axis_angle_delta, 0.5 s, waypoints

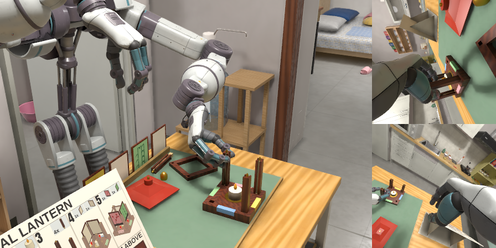R 677 -368 418, 0 0 -100, 100 0 0, 26, tips 22 35 153, 34 81 154, 9 82 155. L 772 -83 129, 88 13 -46, -15 99 -1, 28, tips 22 -34 153, 34 -82 155, 9 -82 155. Base. Camera 1347 -1025 734, -55 72 -41, 80 60 -1

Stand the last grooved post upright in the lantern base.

right position: 0.0 0.0 0.0; thumb: 0.0 -0.1 0.0; index: 0.0 0.1 0.0; middle: 0.0 0.0 0.0
left position: -2.3 -0.3 3.2; rotation: -0.03 0.99 0.17 2.1; thumb: 0.0 0.0 0.0; index: 0.0 0.0 0.0; middle: 0.0 0.0 0.0
base: 0.0 0.0 0.0
